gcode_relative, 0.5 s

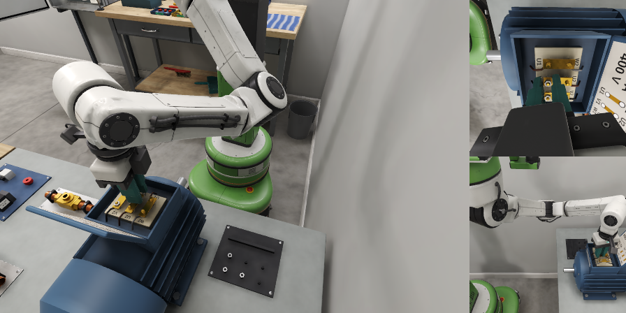R 734 104 259, 0 0 -100, 96 29 0, 16. Base. Camera 928 402 664, -64 -27 -71, -39 92 0

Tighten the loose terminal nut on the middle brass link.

G91 G1 X-0.1 Y0.2 Z-0.4 A-0.1 B0.2 C7.3 S0.2
